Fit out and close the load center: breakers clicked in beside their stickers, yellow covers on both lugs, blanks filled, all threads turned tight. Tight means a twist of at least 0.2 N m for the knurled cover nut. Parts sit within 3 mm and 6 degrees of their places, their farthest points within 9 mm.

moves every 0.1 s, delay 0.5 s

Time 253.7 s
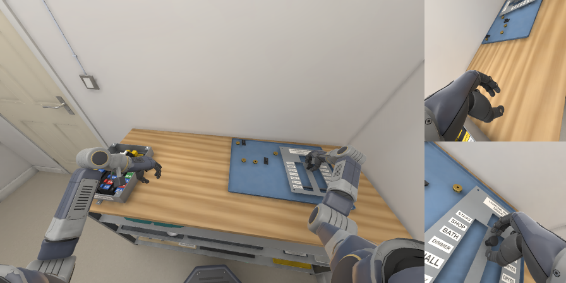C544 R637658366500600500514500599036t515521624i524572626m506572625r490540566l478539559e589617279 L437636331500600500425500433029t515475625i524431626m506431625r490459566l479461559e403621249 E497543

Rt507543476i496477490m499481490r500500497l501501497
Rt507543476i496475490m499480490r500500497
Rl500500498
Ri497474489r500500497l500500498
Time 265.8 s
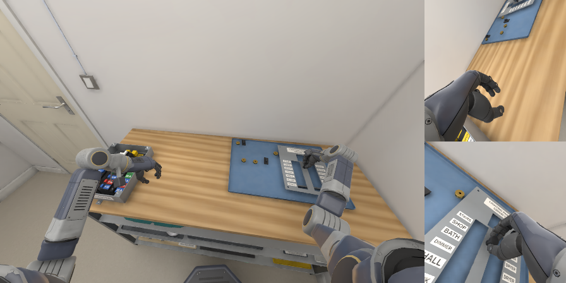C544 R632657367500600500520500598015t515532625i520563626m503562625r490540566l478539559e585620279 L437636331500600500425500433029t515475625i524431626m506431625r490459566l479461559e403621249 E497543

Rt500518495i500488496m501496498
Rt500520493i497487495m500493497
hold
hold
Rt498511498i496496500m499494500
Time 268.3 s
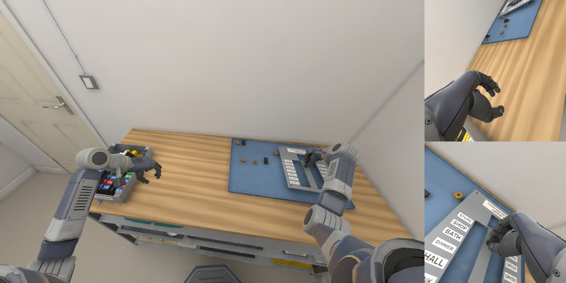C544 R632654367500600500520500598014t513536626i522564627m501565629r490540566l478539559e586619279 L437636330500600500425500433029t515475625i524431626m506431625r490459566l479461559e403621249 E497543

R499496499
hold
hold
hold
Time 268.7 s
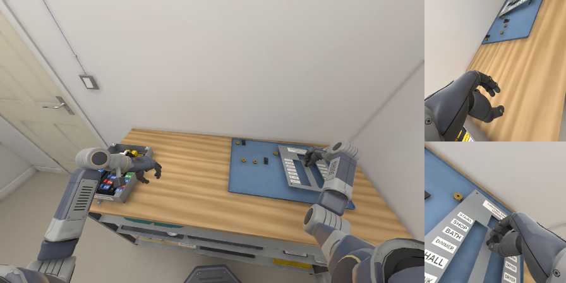C544 R632653367500600500520501598013t513536626i522564627m501566629r490540566l478539559e586619279 L437636330500600500425500433029t515475625i524431626m506431625r490459566l479461559e403621249 E497543

Rt499506497i498497498m504492495r500497507
Rt500508495i497496497m504491494r499500511
Rt501511494i497497497r499501511
Rt502517492i498493496r500501510
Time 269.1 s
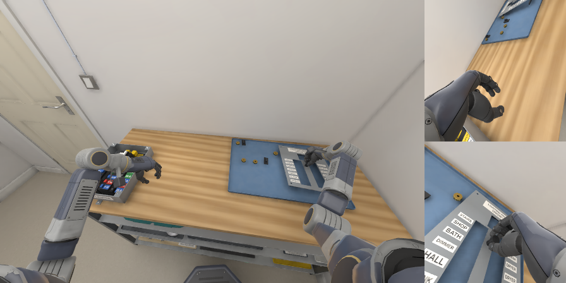C544 R632653367500600500520500598013t513537626i522564627m501566629r490540566l478539559e586619279 L437636330500600500425500433029t515475625i524431626m506431625r490459566l479461559e403621249 E497543

Rt503523491i499491497r500499508
Rt504525491i500489498m501491496r500499507
Ri501486498m502491495r500499508
hold
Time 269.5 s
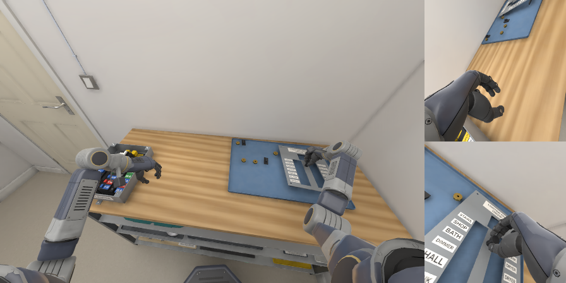C544 R632653367500600500520500598017t513533625i520564625m504566627r490539574l478540559e586619279 L437636330500600500425500433029t515475625i524431626m506431625r490459566l479461559e403621249 E497543

hold
hold
R499500498
R499504498
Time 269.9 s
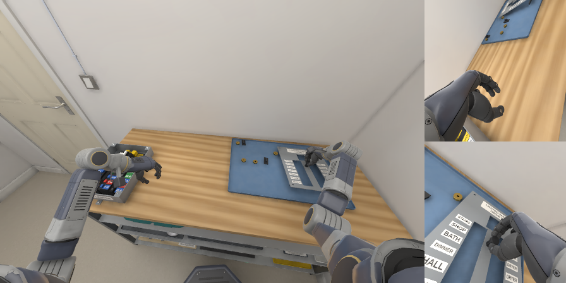C544 R632653367500600500520500598016t513535624i520565625m505567627r490538585l479540559e586619279 L437636330500600500425500433029t515475625i524431626m506431625r490459566l479461559e403621249 E497543

R499506498
R499505499
R499502499
R499499499
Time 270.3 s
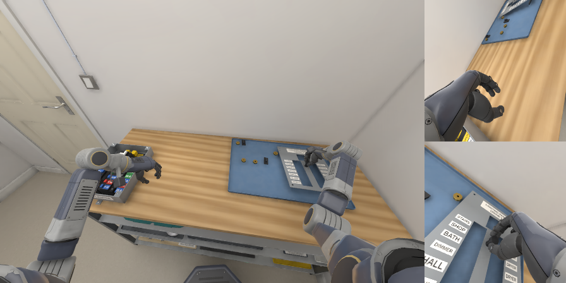C544 R632653367500600500520500598016t514535624i522564626m507567626r490538590l479540559e586619279 L437636330500600500425500433029t515475625i524431626m506431625r490459566l479461559e403621249 E497543

hold
hold
R500500499t501513496i500499499m500495498r500500504
Rt500499500i500499500m500499500r500500501
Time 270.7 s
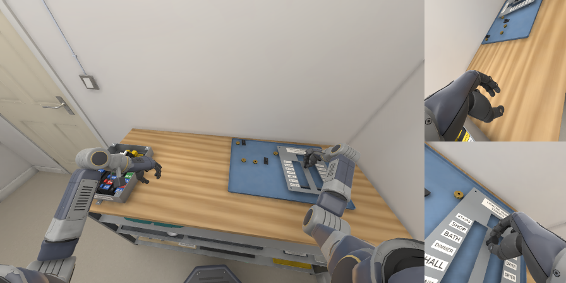C544 R632656367500600500520500598016t514534625i522563626m507567626r490538590l479540559e585620279 L437636330500600500425500433029t515475625i524431626m506431625r490459566l479461559e403621249 E497543

Rt500499500i500501500m500502500r500500499
Rt500497500i499502500m500502500
R500500499t500497500i499504500m500504500
Rt500492500i500506500m500506500r500499493
Rt501493500i501504500m500503500r500498488
Ri502501499m499499499r500501482
Rm499496499r500500488
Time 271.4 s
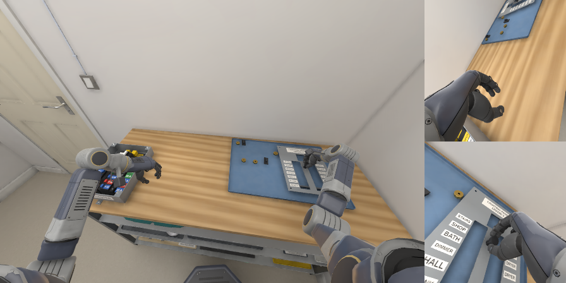C544 R632657367500600500520500598020t514532625i522565626m507569626r490538590l479540559e586619279 L437636331500600500425500433029t515475625i524431626m506431625r490459566l479461559e403621249 E497543

Rr500503490
R500499499i501500500m500498500r500502494
R501499499r500502496
R502500499
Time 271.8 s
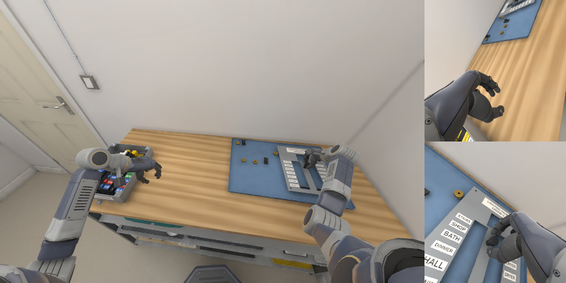C544 R632657367500600500520500598032t514525625i522570626m507573626r490537578l479540559e586619279 L437636331500600500425500433029t515475625i524431626m506431625r490459566l479461559e403621249 E497543

R502501499
R501503499r500500499
R500505499
R500504499
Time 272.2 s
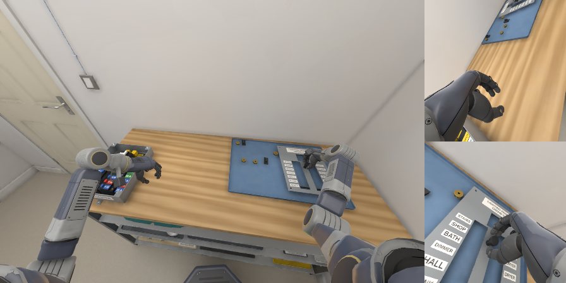C544 R632657367500600500520500598030t515524625i524569625m506569625r490540567l478539559e586619279 L437636331500600500425500433029t515475625i524431626m506431625r490459566l479461559e403621249 E497543

hold
hold
R499499499t501508500i497493500m498493500
Rt501515500i497489500m498489500
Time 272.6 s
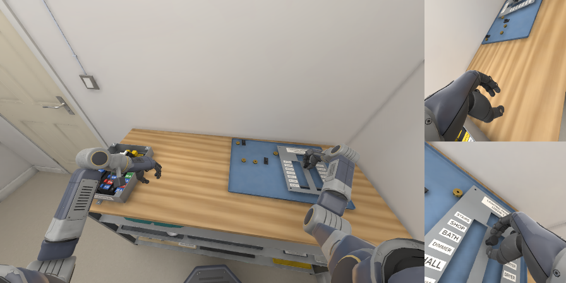C544 R633658367500600500520500598030t515524625i524569625m506569625r490540566l478539559e586619279 L437636331500600500425500433029t515475625i524431626m506431625r490459566l479461559e403621249 E497543

hold
Ri499489499m499492500
Rt501515497i499484497m500490499
Rt502521494i499483496m500487497
R500499498t502528490i499484495m501486494
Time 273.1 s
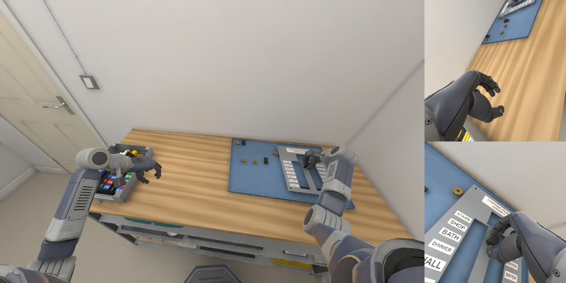C544 R633659367500600500520500598019t515530625i522565626m505564625r490540566l478539559e586619279 L437636331500600500425500433029t515475625i524431626m506431625r490459566l479461559e403621249 E497543

Rt503532487m501487492
Rt502533486m501490492
Rt502533485m501492493
hold
